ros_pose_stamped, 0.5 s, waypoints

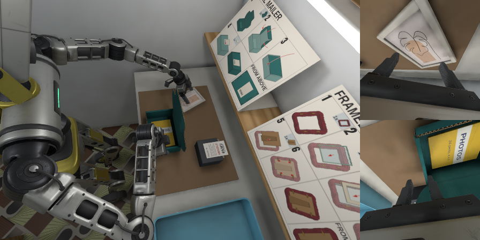R 410 -158 133, 33 -5 -94, 16 99 0, 34. L 653 139 62, 43 -28 -86, 54 84 0, 94. Base. Camera 321 -388 865, 24 42 -88, 94 -33 10
right_pose: {position: {x: 0.4095, y: -0.1581, z: 0.1330}, orientation: {x: 0.078, y: 0.982, z: -0.013, w: 0.171}}
right_gripper: {position: 0.0342}
left_pose: {position: {x: 0.6526, y: 0.1389, z: 0.0619}, orientation: {x: 0.272, y: 0.924, z: -0.077, w: 0.257}}
left_gripper: {position: 0.0940}
base: {forward: 0.0000, left: 0.0000, turn_left: 0.000}

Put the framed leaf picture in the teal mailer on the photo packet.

right_pose: {position: {x: 0.4078, y: -0.1640, z: 0.1324}, orientation: {x: 0.083, y: 0.982, z: -0.014, w: 0.171}}
left_pose: {position: {x: 0.6563, y: 0.1243, z: 0.0614}, orientation: {x: 0.281, y: 0.922, z: -0.079, w: 0.256}}
base: {forward: 0.0002, left: 0.0000, turn_left: 0.010}
